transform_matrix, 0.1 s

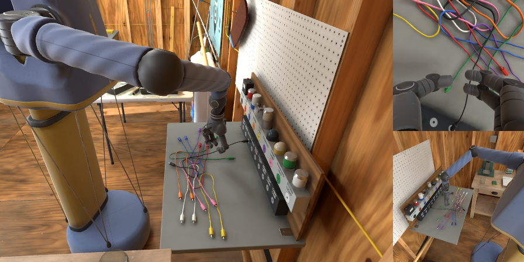R 717 29 84, 2 4 -100, -74 67 1, 20, tips 0 -22 159, 15 21 160, -15 21 160. Base. Camera 874 -969 837, -21 81 -54, 97 26 1
matrix: -0.669 -0.743 0.020 0.717 -0.742 0.669 0.041 0.029 -0.044 0.013 -0.999 0.084; gripper: 0.020; thumb: 0.000 -0.022 0.159; index: 0.015 0.021 0.160; middle: -0.015 0.021 0.160
base: 0.000 0.000 0.000

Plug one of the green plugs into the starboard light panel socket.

matrix: -0.878 -0.478 0.042 0.766 -0.477 0.879 0.027 0.053 -0.050 0.004 -0.999 0.068
base: 0.000 0.000 0.001
